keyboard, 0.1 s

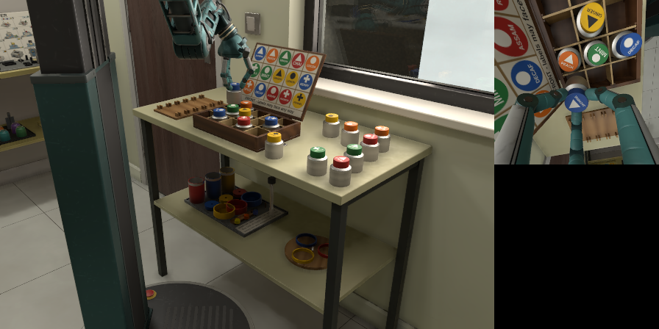R -48 386 1472, 0 100 0, -100 0 4, 32, tips 0 -25 152, 21 12 152, -21 12 152. Base. Camera 498, -1 42 91, 100 1 0

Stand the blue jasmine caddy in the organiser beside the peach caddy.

> f5 x14
